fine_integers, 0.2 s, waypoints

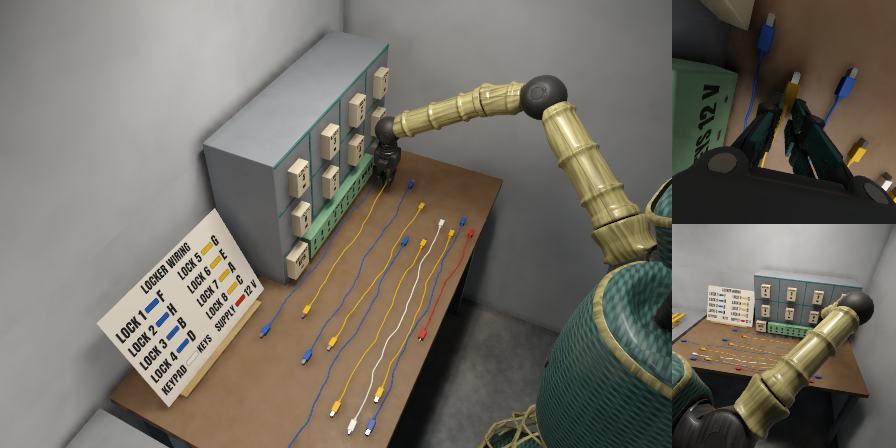R 870 -511 51, 2 -13 -99, -99 -11 -1, 14. Base. Camera 295 818 1265, 36 -61 -71, -86 -51 0
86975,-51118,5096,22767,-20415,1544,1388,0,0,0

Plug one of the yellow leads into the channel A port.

85932,-49946,8833,24165,-19373,2085,19,19,0,3
